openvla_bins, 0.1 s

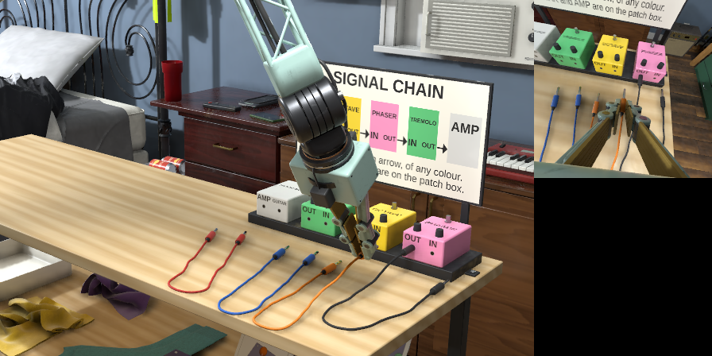R 177 123 1517, 31 69 66, 80 18 -57, 12. Camera 640, 1 -96 -29

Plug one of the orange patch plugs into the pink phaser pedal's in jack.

143 127 122 129 130 129 1
